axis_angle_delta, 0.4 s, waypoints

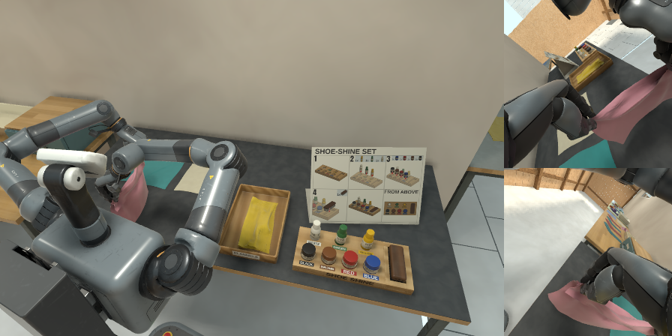R 276 262 199, 0 4 -100, -21 98 4, 0, tips 17 38 123, 24 54 125, 6 52 124, -14 43 56. L 469 297 223, -1 -3 -100, -19 98 -3, 0, tips 17 -33 123, 23 -47 124, 6 -44 123, -14 -43 56. Base. Camera -182 -542 994, 67 35 -66, 44 -90 -3

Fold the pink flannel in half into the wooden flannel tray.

right position: 1.3 -4.9 3.0; rotation: -0.92 0.11 -0.37 0.4; thumb: 0.4 3.0 -1.5; index: -0.1 -1.7 -0.7; middle: 0.0 -1.3 -0.7; ring: 0.0 -0.1 0.0
left position: 1.3 -4.9 3.0; rotation: 0.30 -0.23 -0.93 0.7; thumb: 0.4 -3.1 -1.3; index: -0.1 1.5 -0.7; middle: 0.0 1.1 -0.7; ring: 0.0 0.0 0.0
base: 0.0 0.0 0.0
